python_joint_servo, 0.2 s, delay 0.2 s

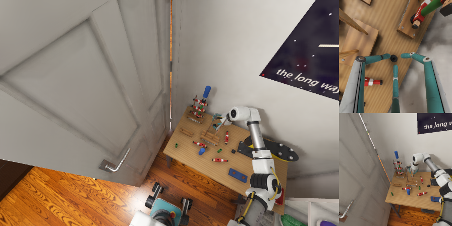R joints 83 29 -60 61 -107 85 -146, 771 -109 49, 18 23 -96, 98 -15 14, 36, tips 0 -24 199, 21 13 200, -21 12 200. Torso joints 202. Base. Camera 214 21 985, 46 21 -86, 40 -91 -1
arm.servo_j([1.457, 0.501, -1.054, 1.070, -1.865, 1.476, -2.540])
arm.gripper.move(0.036)
arm.move_thumb(0.000, -0.024, 0.199)
arm.move_index(0.021, 0.013, 0.200)
arm.move_middle(-0.021, 0.012, 0.200)
torso.move(0.202)
base.move(0.000, 0.000, 0.000)

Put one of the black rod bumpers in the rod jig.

arm.servo_j([1.425, 0.498, -1.062, 1.043, -1.873, 1.434, -2.567])
arm.move_index(0.022, 0.013, 0.200)
